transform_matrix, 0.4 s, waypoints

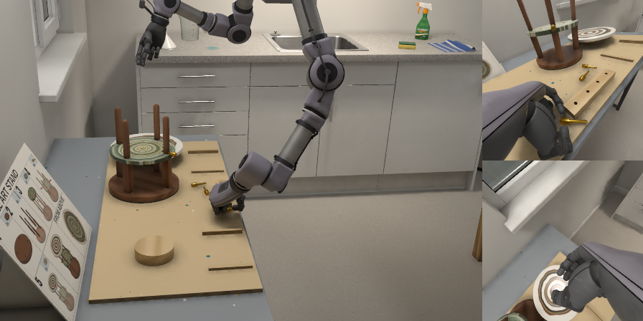R 430 -187 1144, 22 73 -65, 34 -68 -65, 27, tips 16 26 124, 22 68 126, 5 67 125, -11 40 66, -27 38 59. L 191 339 820, -22 -31 -92, -92 39 9, 11, tips 16 -28 108, 22 -65 110, 5 -44 74, -11 -40 66, -27 -38 60. Base. Camera 405 1841 1629, -15 -91 -39, -99 15 3
right matrix: 0.916 0.337 0.219 0.430 0.078 -0.684 0.725 -0.187 0.394 -0.647 -0.653 1.144; gripper: 0.027; thumb: 0.016 0.026 0.124; index: 0.022 0.068 0.126; middle: 0.005 0.067 0.125; ring: -0.011 0.040 0.066; little: -0.027 0.038 0.059
left matrix: -0.337 -0.916 -0.219 0.191 -0.866 0.393 -0.311 0.339 0.370 0.085 -0.925 0.820; gripper: 0.011; thumb: 0.016 -0.028 0.108; index: 0.022 -0.065 0.110; middle: 0.005 -0.044 0.074; ring: -0.011 -0.040 0.066; little: -0.027 -0.038 0.060
base: 0.000 0.000 0.000

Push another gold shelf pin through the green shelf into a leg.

right matrix: 0.916 0.337 0.218 0.430 0.078 -0.683 0.726 -0.187 0.394 -0.648 -0.652 1.144; thumb: 0.015 0.025 0.125; index: 0.023 0.068 0.126; middle: 0.005 0.068 0.125
left matrix: -0.347 -0.910 -0.227 0.191 -0.866 0.404 -0.296 0.340 0.361 0.094 -0.928 0.809; index: 0.023 -0.065 0.110; ring: -0.012 -0.040 0.065
base: 0.000 0.001 0.000
